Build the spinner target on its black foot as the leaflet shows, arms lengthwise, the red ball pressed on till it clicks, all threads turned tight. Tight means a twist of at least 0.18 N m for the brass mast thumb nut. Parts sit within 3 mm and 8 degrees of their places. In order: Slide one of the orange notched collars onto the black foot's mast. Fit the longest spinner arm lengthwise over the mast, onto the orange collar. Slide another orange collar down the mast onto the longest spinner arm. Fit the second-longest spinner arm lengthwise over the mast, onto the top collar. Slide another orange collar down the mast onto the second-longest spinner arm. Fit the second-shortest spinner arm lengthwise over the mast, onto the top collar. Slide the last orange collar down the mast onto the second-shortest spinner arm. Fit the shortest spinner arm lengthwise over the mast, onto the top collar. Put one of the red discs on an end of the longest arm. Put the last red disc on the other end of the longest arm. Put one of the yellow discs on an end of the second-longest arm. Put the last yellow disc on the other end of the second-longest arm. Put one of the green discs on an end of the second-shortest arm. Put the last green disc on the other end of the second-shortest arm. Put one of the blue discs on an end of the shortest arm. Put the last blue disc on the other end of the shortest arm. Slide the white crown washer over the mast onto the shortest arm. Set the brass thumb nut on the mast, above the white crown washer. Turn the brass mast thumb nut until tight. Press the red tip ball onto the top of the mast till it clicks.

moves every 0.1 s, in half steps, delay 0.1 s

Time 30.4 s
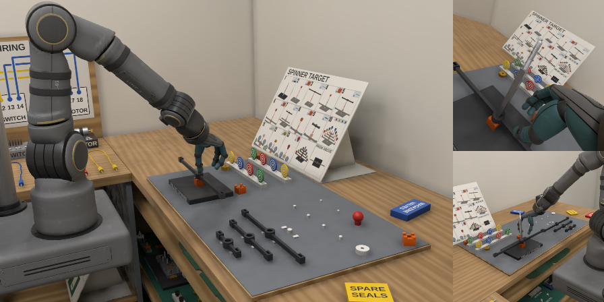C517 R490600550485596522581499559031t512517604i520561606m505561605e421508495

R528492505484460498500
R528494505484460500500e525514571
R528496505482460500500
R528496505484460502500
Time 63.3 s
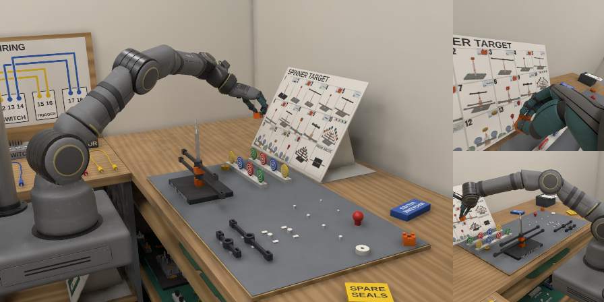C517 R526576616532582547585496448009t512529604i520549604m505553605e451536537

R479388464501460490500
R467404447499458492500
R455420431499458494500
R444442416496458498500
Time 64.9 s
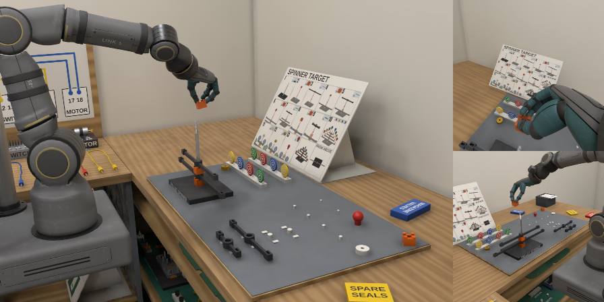C517 R486559560482585550594499535009t512529604i520548604m505553605e398509498

R491530485
hold
hold
hold
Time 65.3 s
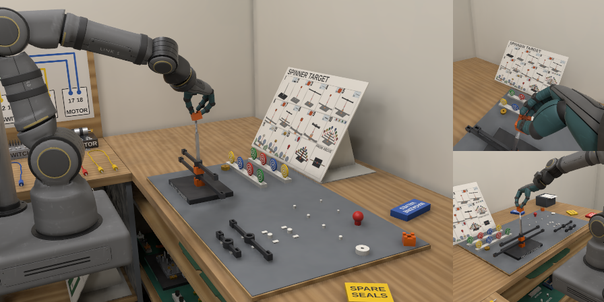C517 R483564557479585549592500539009t512529604i520549604m505553605e398510496

hold
hold
hold
R502500502
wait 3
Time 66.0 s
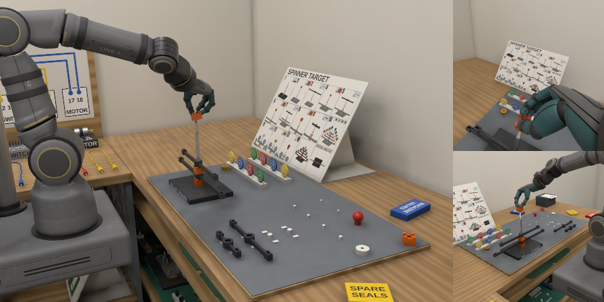C517 R483564558479585549592500539009t512529604i520549604m505553605e398509496

R502500498503500506500
R504500496509500515500
R504500496512500521500
R506498499512500521500
R504498498512500521500
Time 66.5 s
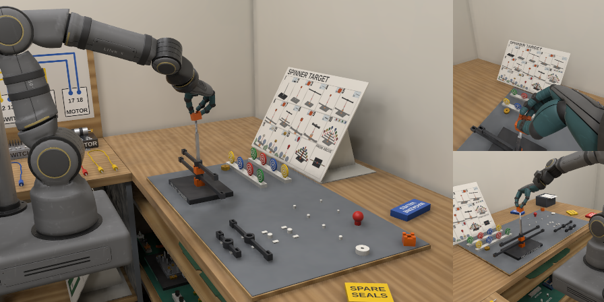C517 R484564557473581552592505539009t512529604i520549604m505553605e401509497

R504500498510502519500
R504504496509502515500
R502510498503500506500
R502518498
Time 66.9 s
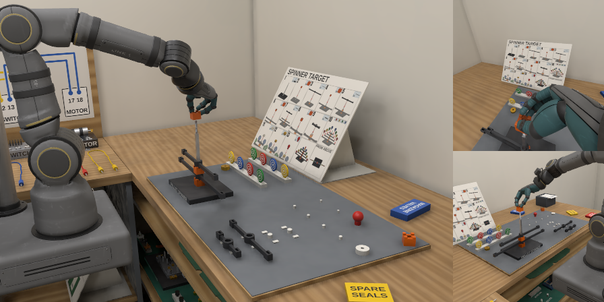C517 R484564557464573558591514539009t512529604i520549604m505553605e405508497

R500526500
R502530500
R502532500
R502528500
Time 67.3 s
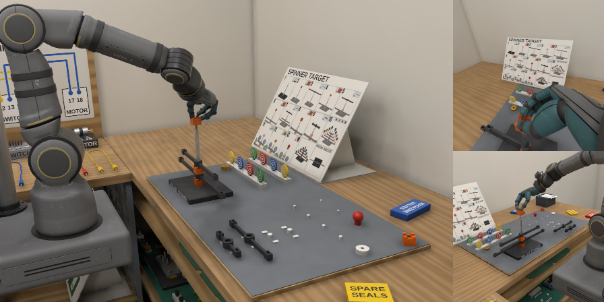C517 R484568557463573558591514540009t512529604i520549604m505553605e406508497

R502524498
R500520498
R502518498
hold
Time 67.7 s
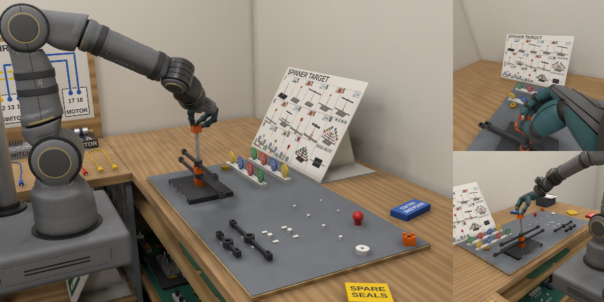C517 R484573557463573558591514540009t512529604i520549604m505553605e408508497

R502504500
hold
hold
R502524500
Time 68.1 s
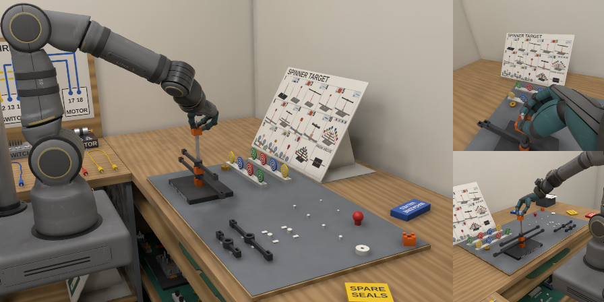C517 R484574557463573558591514540009t512529604i520549604m505553605e409508498

R502550500
R500574500
R500578500
R502568498
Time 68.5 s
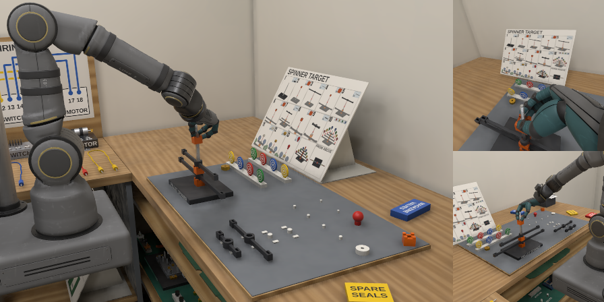C517 R484582557463573558591514540009t512529604i520549604m505553605e412508498

R502550498
R502526498
hold
hold
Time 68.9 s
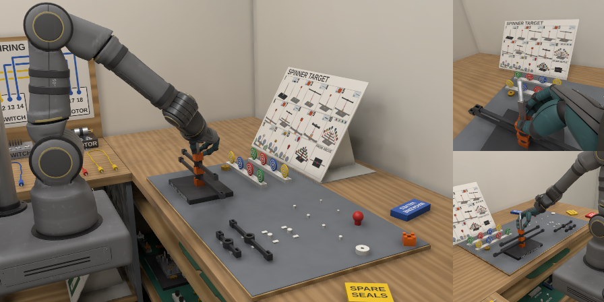C517 R484592557463573558591514540009t512529604i520549604m505553605e419508500

hold
Rt502512496i499497499m500493498
Rt501503498i500503500m500499499
Rt500492500i501510501m500505500
R500500500t500488501i501512501m500508500
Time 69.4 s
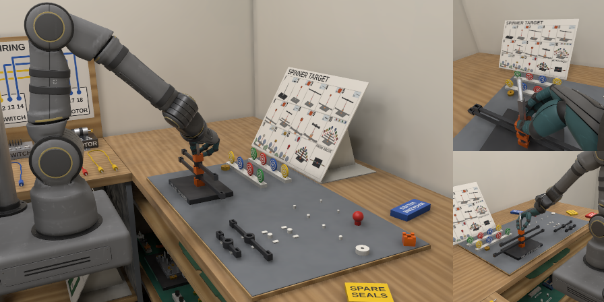C517 R484592557464573558591514540010t513529604i520549604m506554605e419508500

Rt500487501i500510501m500508500
Rt500493501m500504500
Rt500498500
hold
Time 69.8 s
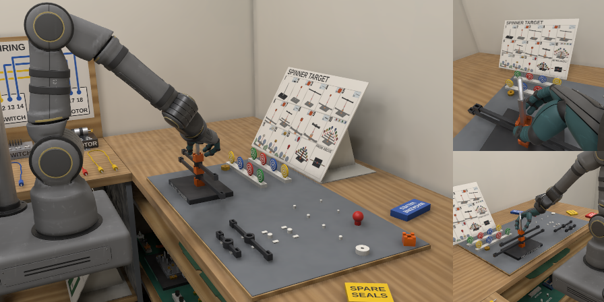C517 R484592557464573558591514540032t513517604i520561605m505562605e419508500

R507498491
R512494477
R520490460
R525488446
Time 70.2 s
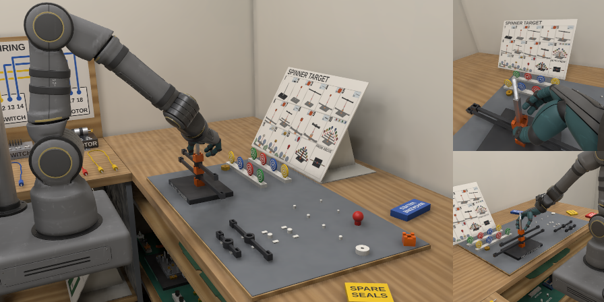C517 R485591555464573558591514540032t513517604i520561605m505562605e419508500

R531492431498500498500
R536498417494500495500
R538506403491498493500
R540512395489498491500
